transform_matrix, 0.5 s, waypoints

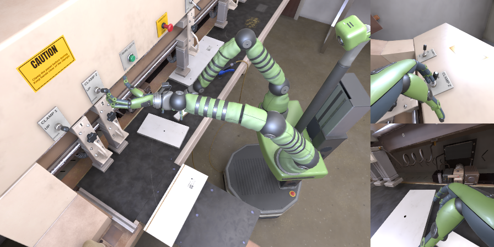R 718 -171 53, 33 58 -74, 88 -47 2, 79, tips 15 -24 142, 15 106 144, 6 34 81. L 910 54 577, 77 -62 17, -63 -77 2, 79, tips 15 6 144, 22 -86 144, 6 -89 144. Camera 672 723 1278, -2 -56 -83, -100 6 -1
right matrix: 0.339 0.881 0.331 0.718 0.660 -0.473 0.583 -0.171 0.670 0.021 -0.742 0.053; gripper: 0.079; thumb: 0.015 -0.024 0.142; index: 0.015 0.106 0.144; middle: 0.006 0.034 0.081
left matrix: -0.115 -0.632 0.766 0.910 0.121 -0.774 -0.621 0.054 0.986 0.022 0.166 0.577; gripper: 0.079; thumb: 0.015 0.006 0.144; index: 0.022 -0.086 0.144; middle: 0.006 -0.089 0.144

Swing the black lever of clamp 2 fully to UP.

right index: 0.015 0.107 0.144; middle: 0.006 0.034 0.080
left matrix: -0.129 -0.634 0.762 0.873 0.112 -0.773 -0.624 0.080 0.985 0.005 0.170 0.572; gripper: 0.118; thumb: 0.015 0.026 0.142; index: 0.028 -0.121 0.141; middle: 0.006 -0.107 0.144
